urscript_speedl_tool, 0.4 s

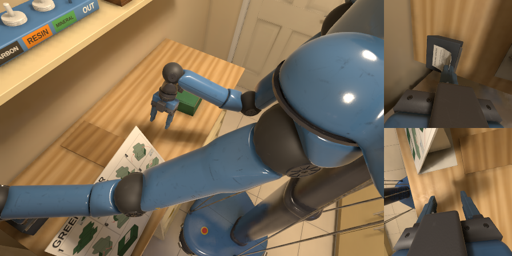R -69 715 522, -21 94 -28, -90 -7 44, 60. L -469 748 167, -28 95 14, 85 31 -42, 0. Base. Camera 889, 7 82 57, 100 -9 0

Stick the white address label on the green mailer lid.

speedl(in_tool([0.000, 0.000, 0.000, 0.00, 0.00, 0.00]), a=5) # right
rq_move(92) # right
speedl(in_tool([0.000, -0.049, -0.120, 0.00, 0.00, 0.00]), a=5) # left
rq_move(255) # left
set_base([0.000, 0.000, 0.000])
